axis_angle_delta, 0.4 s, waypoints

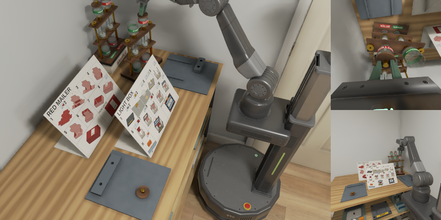R 743 -209 367, 24 -1 -97, 4 100 0, 24. Base. Camera 162 1042 1165, 22 -61 -76, -94 -34 0

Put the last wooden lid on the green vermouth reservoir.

position: -0.7 0.1 3.8
